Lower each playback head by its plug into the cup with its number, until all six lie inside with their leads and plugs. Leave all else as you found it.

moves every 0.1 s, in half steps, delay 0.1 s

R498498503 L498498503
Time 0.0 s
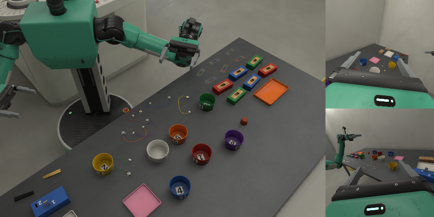C551 R371698415598508484484499401110e277766465 L512675445468506406405501533110e524749547

R498496503 L498494503
R499486502e501488498 L498484503e500486500
R499474502e502476501 L497472500e500474500
R498462503e502464501 L496462502e500464500
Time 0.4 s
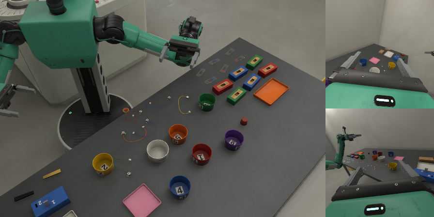C551 R371696415598508484484499401110e277765464 L512673445468506406405501533110e525747547

R496454502e501458498 L498454503e501456498
R496446502e501450493 L498444503e505448497
R499446502e501452493 L499446502e507448498
R499458502e501460498 L499456502e502458501
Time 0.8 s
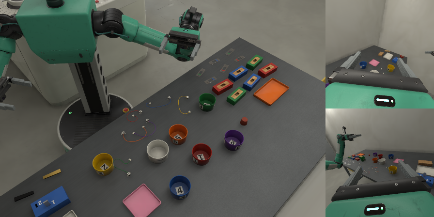C551 R371684415598508484484499401110e277753463 L512661445468506406405501533110e525735547

R498462503e502462501 L498460503e499462502
R498458503e500460500 L496458502e500460500
R498458503e500460500 L496460502e500460500
R497460500e502460501 L498458503e500460500
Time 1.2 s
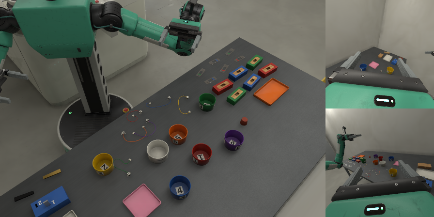C551 R371676415598508484484499401110e277744464 L512653445468506406405501533110e525727547

R497458500e502460501 L498456503e500458500
R498454503e501458498 L498454503e501456498
R498456503e501458498 L498456503e501458498
R498460503e502460501 L498458503e500460500
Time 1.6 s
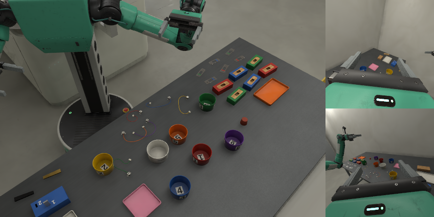C551 R371667415598508484484499401110e277737463 L512645445468506406405501533110e525720547

R498458503e502460501 L496458502e500458500
R498456503e500458500 L496456502e500458500
R496458502e500458500 L498456503e500458500
R496464502e502464504 L499462502e499462502
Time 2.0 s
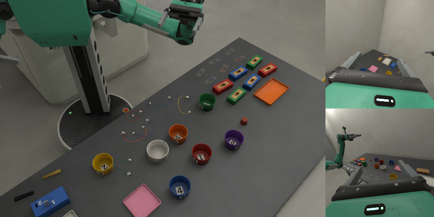C551 R371658415598508484484499401110e277726464 L512635445468506406405501533110e525709547

R499474502e501470508 L499472502e495470503
R499486502 L498486503
hold
hold
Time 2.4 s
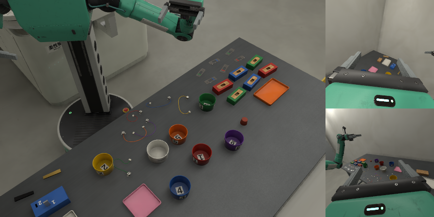C551 R371654415598508484484499401110e277722465 L512632445468506406405501533110e524705548

hold
R498496503
L498496503500500500496
L494506498503500500500
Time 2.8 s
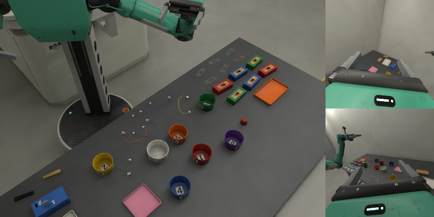C551 R371654415598508484484499401110e277722465 L512632445468506406405501533107e524705547

L489524491508500496489
L481548482512500494500
L473572473516500492490
L468588470519500492500
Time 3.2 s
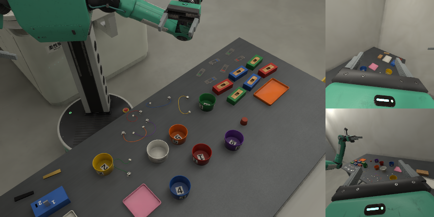C551 R371654415598508484484499401110e277722465 L510640442468514406405501533087e524705549

L468592467521500493489
L468592467521500493500
L468592467521500493490
L469592468521500493500
